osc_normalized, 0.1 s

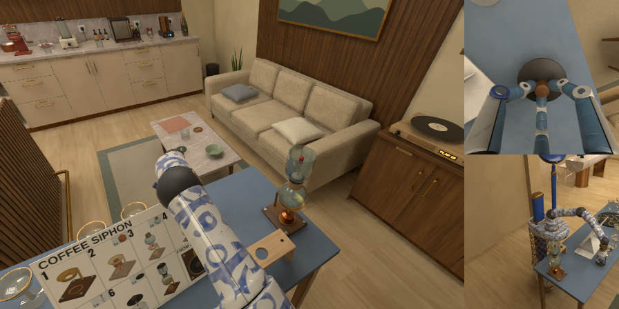R 655 60 865, 0 2 -100, 61 -79 -2, 18, tips 0 -19 146, 17 11 146, -10 6 146. Base. Camera 19 116 1621, 71 -32 -62, -41 -91 0

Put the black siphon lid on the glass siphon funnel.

[-0.033, -0.048, 0.105, -0.012, 0.003, -0.068, 0.96, 0.000, 0.000, 0.000, 0.000, 0.000, 0.000, 0.000, 0.000, 0.000, 0.000, 0.000, 0.000]
